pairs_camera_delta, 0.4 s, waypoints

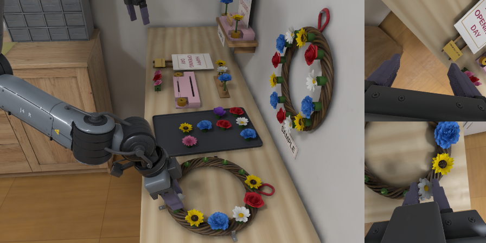R -15 182 702, 36 71 60, 8 62 -78, 29. L -191 -456 1320, 15 78 61, 64 39 -66, 94. Base. Camera 644, 0 -78 -62

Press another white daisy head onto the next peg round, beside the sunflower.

R: position x=+0 y=+10 z=+8 grip=-2 | L: position x=+0 y=+0 z=+0 | base forward=+0 left=+0 turn_left=+0.0
